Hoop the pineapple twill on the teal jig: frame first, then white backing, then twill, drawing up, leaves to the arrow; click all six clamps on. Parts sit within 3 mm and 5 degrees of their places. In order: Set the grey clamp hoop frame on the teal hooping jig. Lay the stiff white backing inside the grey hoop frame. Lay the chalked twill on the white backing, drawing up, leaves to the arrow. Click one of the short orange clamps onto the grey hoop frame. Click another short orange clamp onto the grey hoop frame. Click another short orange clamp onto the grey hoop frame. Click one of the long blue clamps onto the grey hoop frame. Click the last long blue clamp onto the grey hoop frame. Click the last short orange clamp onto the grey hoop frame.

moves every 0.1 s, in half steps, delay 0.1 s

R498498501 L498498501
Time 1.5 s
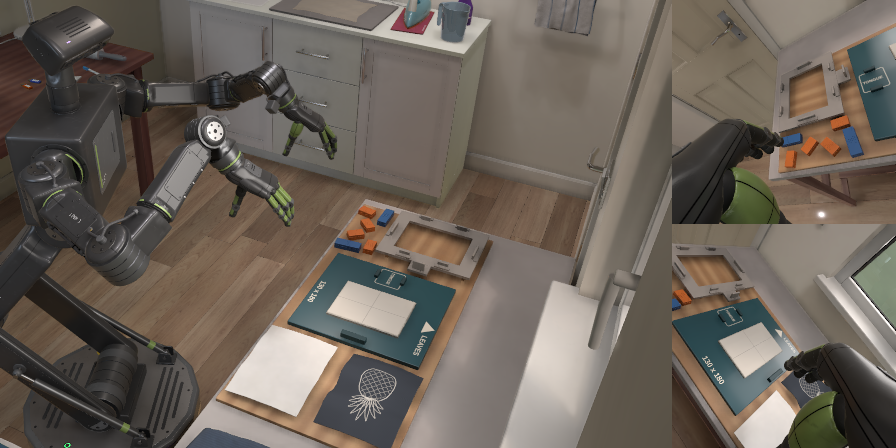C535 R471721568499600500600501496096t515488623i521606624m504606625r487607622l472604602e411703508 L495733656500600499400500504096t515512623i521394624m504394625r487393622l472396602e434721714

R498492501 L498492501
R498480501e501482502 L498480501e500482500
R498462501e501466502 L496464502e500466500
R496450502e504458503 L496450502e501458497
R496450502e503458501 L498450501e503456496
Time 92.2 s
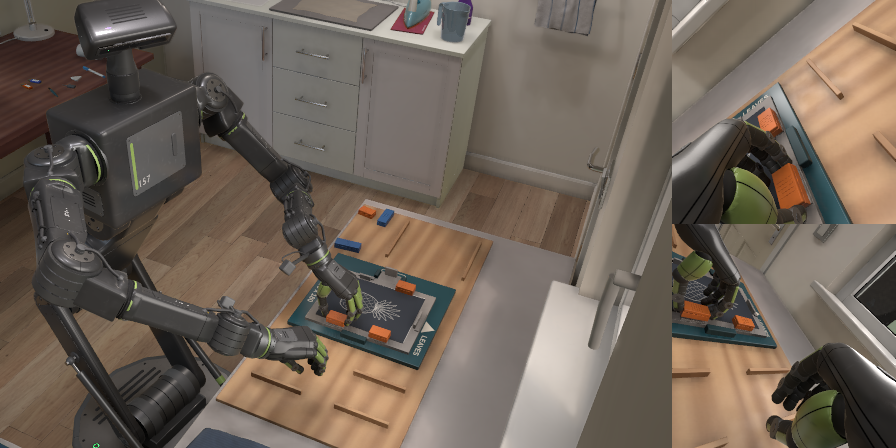C535 R497768504527596512588470537011t515533624i521560625m504560625r488561622l472562609e399691480 L514781555500600497409501542038t515480624i521426626m504426626r488434622l472431609e484750643

L496508505
L496514505
L494518506
L495520507
L493526508
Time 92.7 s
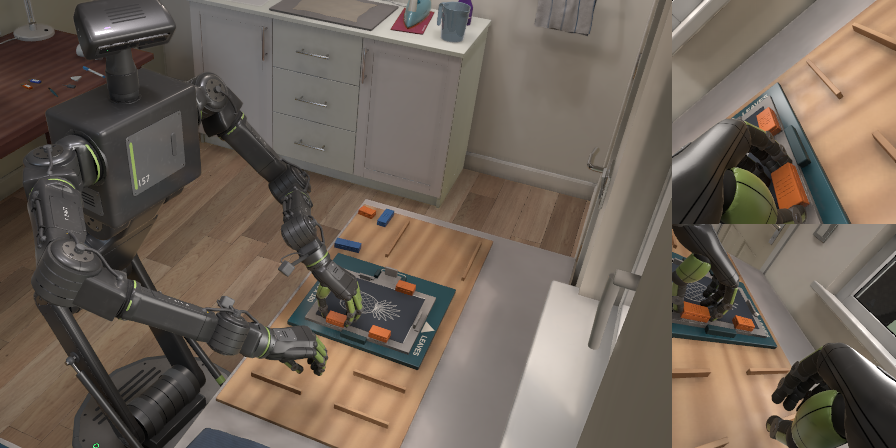C535 R497767504527595512588470537011t515533624i521560625m504560625r488561622l472562609e399691480 L514782555501600496409502542038t515479624i521426626m504426626r488434622l472431609e484750643

L493530508502500504500
L491532509
L491536509
L492540511
L491544512
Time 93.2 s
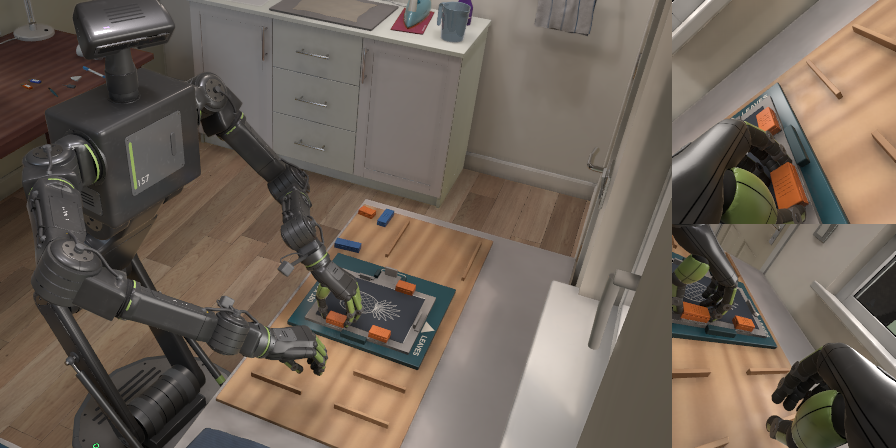C535 R497767504527595512588470537011t515533624i521560625m504560625r488561622l472562609e399691480 L514783555501600495409503542038t514479624i521426626m504425625r488434622l472431609e483751644

L489546513
L501500502500500500500
L501498502504500503500
hold
Lt504467489i500519495m500512496
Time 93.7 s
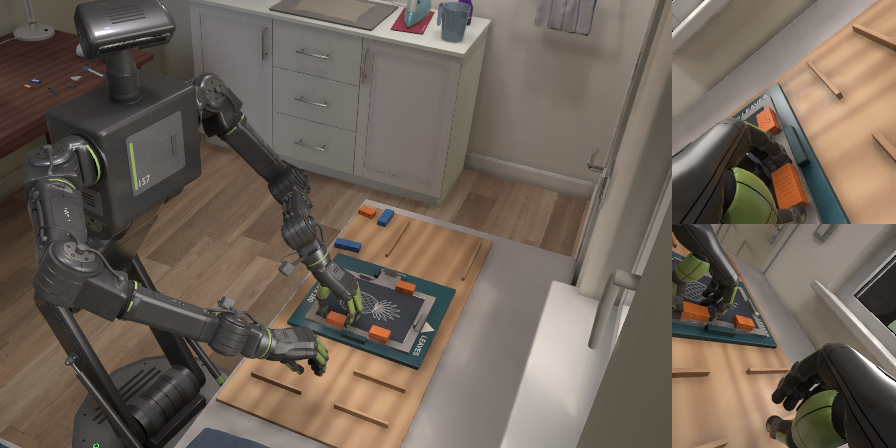C535 R497768504527596512588470537011t515533624i521560625m504560625r488561622l472562609e399691480 L514782555500600496409502542038t514479624i521426626m504426626r488434622l472431609e483751643

hold
hold
L497502504502500504500t503473492i499516496m500510497
Lt501490498i500506499m500504499
L499500503t500501500i500499500m500499500r500499500l500499500
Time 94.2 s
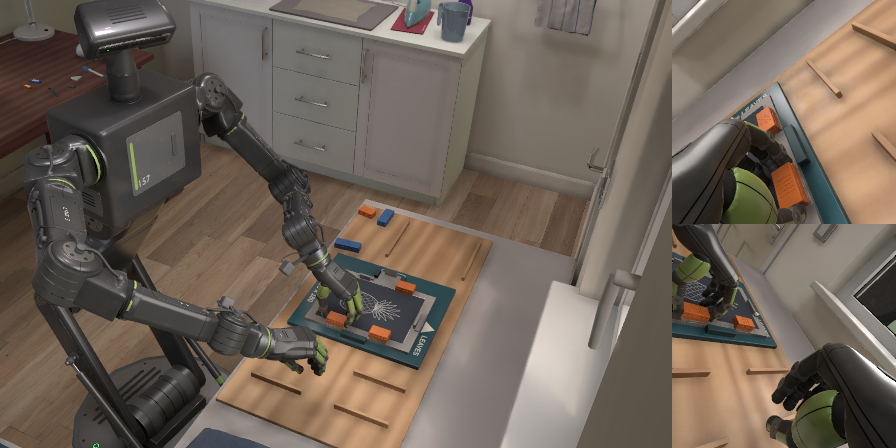C535 R497768504527596512588470537011t515533624i521560625m504560625r488561622l472562609e399691480 L514782555499600496409501542039t515479624i521425626m504425626r488434622l472431609e484751643

L497494504t500503500i500497500m500497500r500497500l500497500
L497482504t500505500i500496500m500496500r500494500l500494500
L501468506t500511500i500491500m500491500r500485500l500485500
L507458526t500508500i500493499m500493499
L515458549t500504500i500497499m500498499r500491500
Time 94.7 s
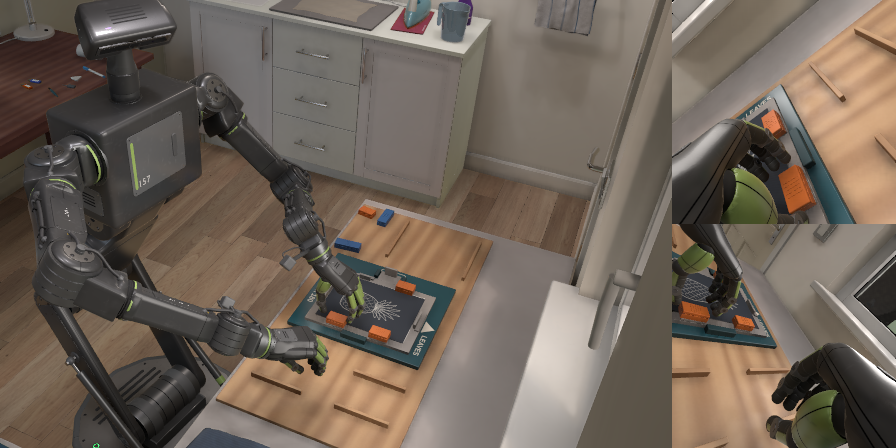C535 R497768504527595512588470537011t515533624i521560625m504560625r488561622l472562609e399691480 L514778556499600496409501542055t515488624i521417626m504417626r488423622l472420609e484750643

L524474574502500499500i500501500m500501500l500497500
L530490593
L531498599e505476597
L531498599
L532498597500502500500
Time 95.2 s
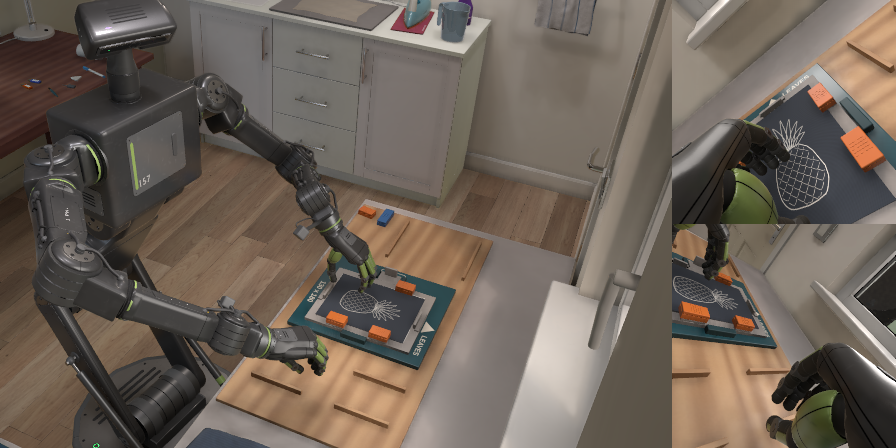C535 R497768504527595512588470537011t515533624i521560625m504560625r488561622l472562609e399691480 L522773579500600497409501542058t515490624i521417626m504417625r488417622l472414609e487745662

L530498597
L530498597
L532498597503500501500
L531498595
L530498597
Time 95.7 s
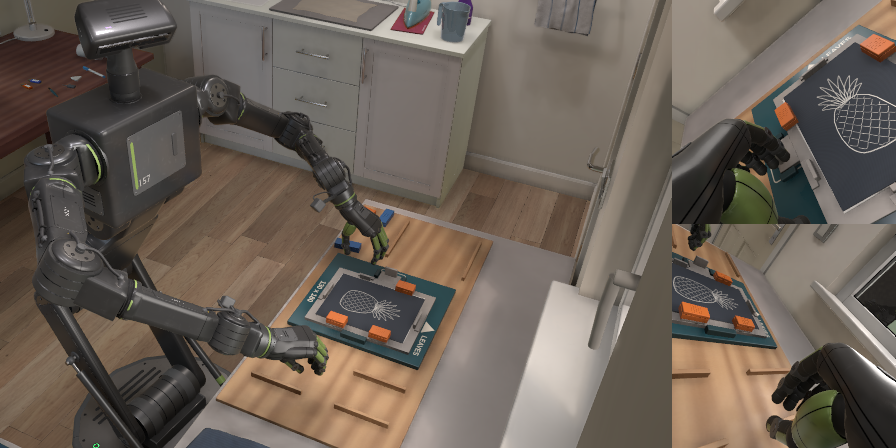C535 R497768504527596512588470537011t515533624i521560625m504560625r488561622l472562609e399691480 L531773606499600498410500543058t515490624i521417626m504417625r488417622l472414609e484734688

L530498597
L530498597
L530498597502502499500
L530498597
L530498597
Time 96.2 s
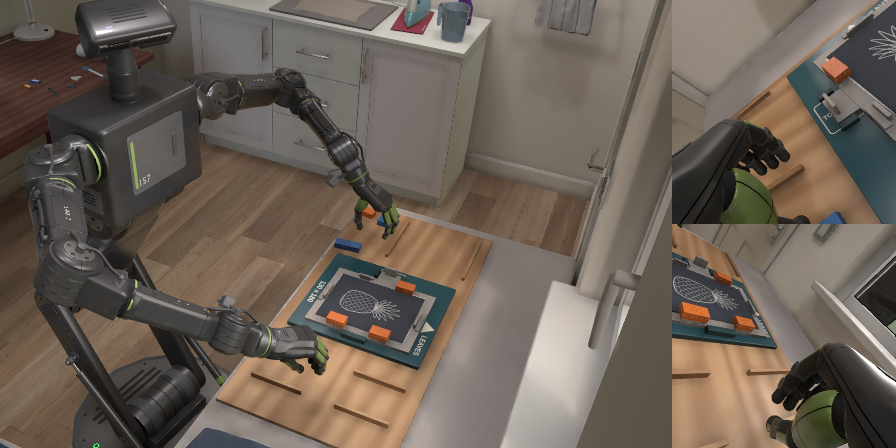C535 R497768504527596512588470537011t515533624i521560625m504560625r488561622l472562609e399691480 L540773633500600499410500544058t515490624i521417626m504417625r488417622l472414609e478711707

L529496596
L529498596e504396498
L529500591502502499500
L524514578
L515532558
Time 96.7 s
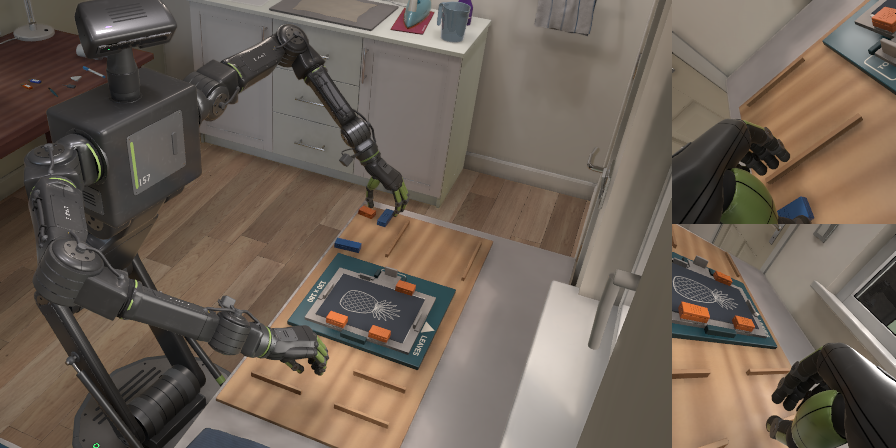C535 R497768504527596512588470537011t515533624i521560625m504560625r488561622l472562609e399691480 L548774658500600499410500544058t515490624i521417626m504417625r488417622l472414609e479682709

L507536530
L500530509
L497514499
hold
hold
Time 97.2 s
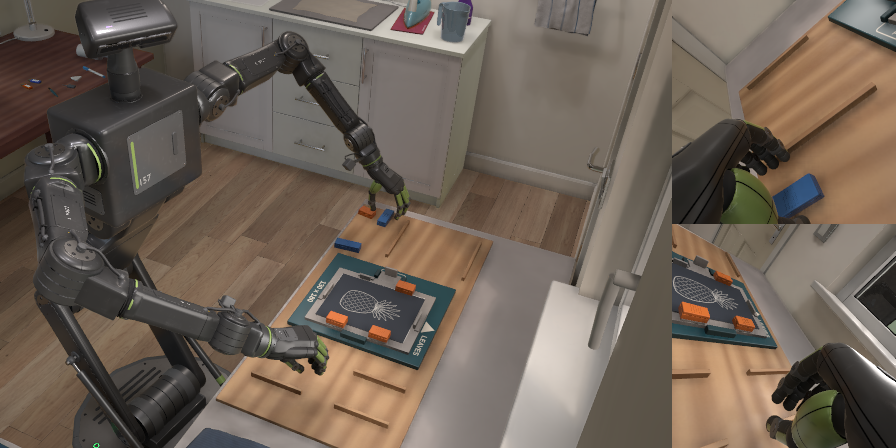C535 R497768504527596512588470537011t515533624i521560625m504560625r488561622l472562609e399691480 L550782664500600499410500544058t515490624i521417626m504417625r488417622l472414609e479687710

hold
hold
hold
L495502498t500489501i500511500m500511500r500510500l500511500
L494506497t501491500i500504500m500502500r500505500l500506500
L494504497t500496500i500503500m500504500r500503500
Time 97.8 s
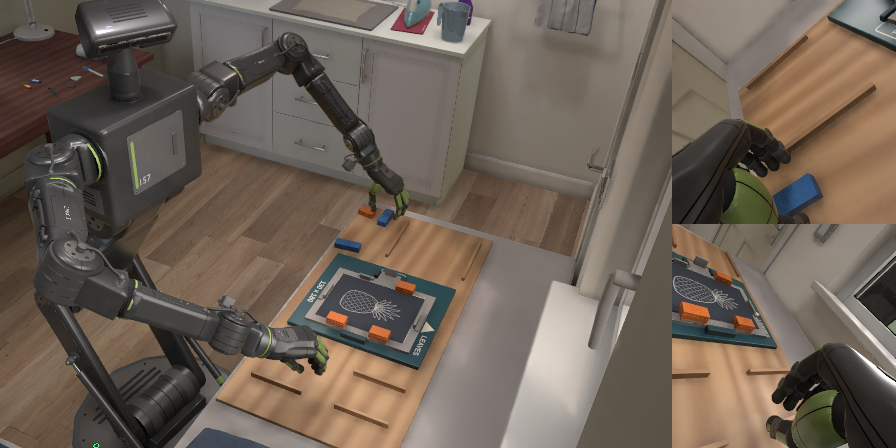C535 R497768504527596512588470537011t515533624i521560625m504560625r488561622l472562609e399691480 L550783664500600499410500544047t515484625i521423626m504422626r488422622l472421609e479687710

Lt500496500i500504500m500505500r500504500l500503500
Lt500492499i500507499m500504499
L497498499t502478495i500513497m500506498
L497506499t500497500i500503500m500502500
L497514499t499506501i500497501
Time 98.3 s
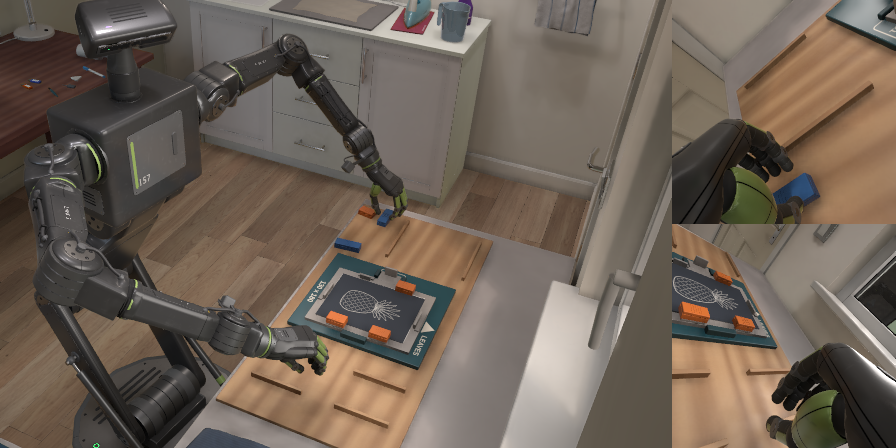C535 R497768504527596512588470537011t515533624i521560625m504560625r488561622l472562609e399691480 L550783664500600499410500544022t516468622i521433624m504428624r488427622l472425609e479689710

L496520500t499511502
L496518500
L497510499
hold
hold
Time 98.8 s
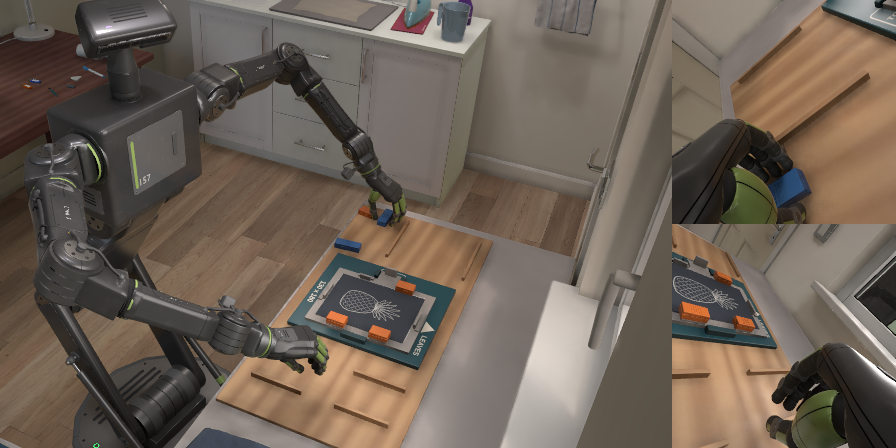C535 R497768504527596512588470537011t515533624i521560625m504560625r488561622l472562609e399691480 L550788664500600499410500544035t515478624i521428625m504428625r488428622l472425609e478695710

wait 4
L497496499
hold
hold
L496496500t500495500i500505500m500505500r500505500l500505500
L496494500
L497496499i500505500m500505500r500506500l501505500
L497498499t500496500i500505500m500505500r500506500l501506500
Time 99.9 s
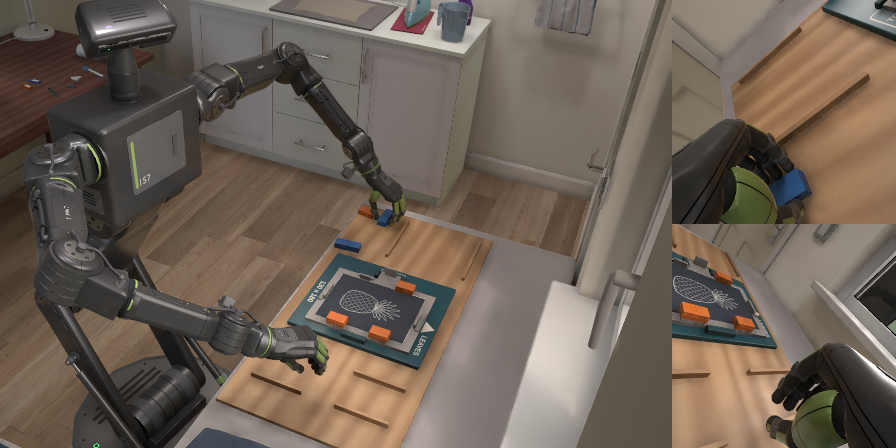C535 R497768504527596512588470537011t515533624i521560625m504560625r488561622l472562609e399691480 L550788664500600499410500544027t515474624i521432625m504432625r488432622l472429609e478695710

Li500505500m500505500r500506500
Lt500501500i500501500m500505500r500506500l500505500
Lt500494499i500503499m500501499r500501499l500505500
Lt501483496i500507498m500502499r500502499
L496494500t502473491i499512496m501504497r500503499
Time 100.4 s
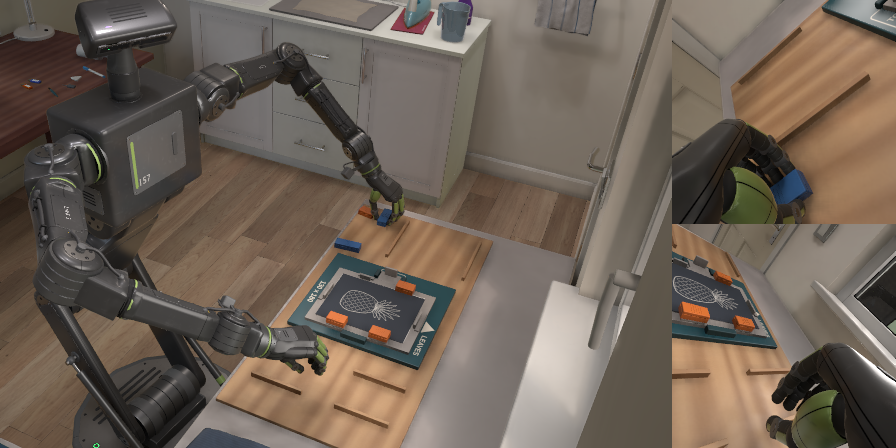C535 R497768504527596512588470537011t515533624i521560625m504560625r488561622l472562609e399691480 L550788664500600499410500544023t515474624i521436625m504436625r488438622l473438609e478695710

L497480499t503468487i499516494m501508497r500504499
L496460497i499518494r500505498
L492438489t502469487i499520493m500510496l500501500
L484426475
L470446444501498502500t501469487
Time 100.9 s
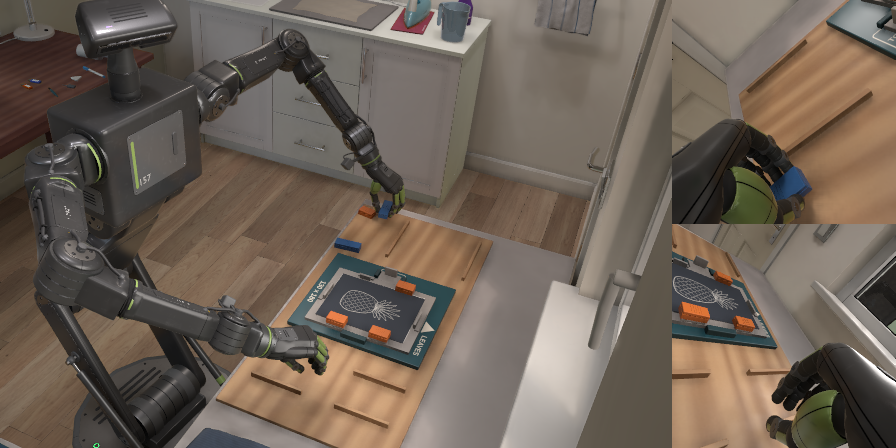C535 R497768504527596512588470537011t515533624i521560625m504560625r488561622l472562609e399691480 L549778662500600499410500544020t517470624i520435626m504436625r487438621l473439609e479685709

L455474417
L453490405
L452496403499500498500
L449498402t500469487i500521492r501503499
L449496402
